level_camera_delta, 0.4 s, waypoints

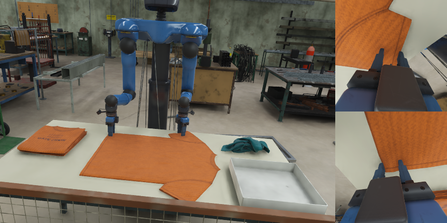R -326 722 1490, 0 100 -1, -7 -1 -100, 40. L 140 721 1553, 0 100 0, -47 0 89, 40. Base. Camera 736, 2 35 94, 100 -6 0

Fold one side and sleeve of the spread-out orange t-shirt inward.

R500502498501500500490 L500502499500500500492 B500500500
